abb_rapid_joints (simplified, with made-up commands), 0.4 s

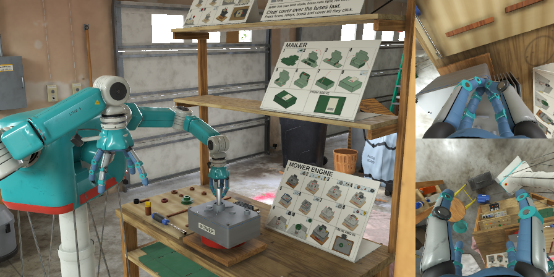R joints 73 75 -39 111 107 -113 -33, 386 -327 444, 1 1 -100, 0 100 1, 126, tips 0 -73 123, 72 0 123, 0 72 123, -72 0 123. L joints 50 72 -63 104 80 -77 -50, 425 377 162, 1 0 -100, 5 100 0, 0, tips 0 5 123, 7 0 123, 0 -6 123, -7 0 123. Torso joints 640. Base. Camera 906 -1187 751, -31 93 -21, 95 32 -2
T_ROB_R: MoveAbsJ [73.0,75.0,-39.0,111.2,106.5,-112.7,-33.1], v10, fine, tool0;
T_ROB_R: g_MoveTo 126.1;
T_ROB_R: Set_thumb [0.0,-72.6,123.2];
T_ROB_R: Set_index [72.4,0.0,123.3];
T_ROB_R: Set_middle [0.0,72.4,123.3];
T_ROB_R: Set_ring [-72.4,0.0,123.3];
T_ROB_L: MoveAbsJ [50.2,72.2,-62.5,104.2,79.7,-76.9,-50.4], v10, fine, tool0;
T_ROB_L: g_MoveTo 0.0;
T_ROB_L: Set_thumb [0.0,4.8,123.0];
T_ROB_L: Set_index [7.0,0.0,123.3];
T_ROB_L: Set_middle [0.0,-5.8,123.0];
T_ROB_L: Set_ring [-7.4,0.0,123.2];
Set_torso [639.6];
Set_base [0.0,0.0,0.0];

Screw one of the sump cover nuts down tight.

T_ROB_R: MoveAbsJ [73.2,74.7,-39.1,110.9,106.3,-112.9,-33.2], v10, fine, tool0;
T_ROB_R: Set_index [72.3,0.0,123.3];
T_ROB_R: Set_ring [-72.3,0.0,123.3];
T_ROB_L: MoveAbsJ [51.1,71.9,-64.8,103.3,80.0,-75.3,-102.7], v30, fine, tool0;
T_ROB_L: Set_thumb [0.0,-7.2,115.8];
T_ROB_L: Set_index [-11.1,0.0,112.0];
T_ROB_L: Set_middle [0.0,11.6,111.9];
T_ROB_L: Set_ring [10.8,0.0,112.0];
Set_base [0.0,0.2,0.0];
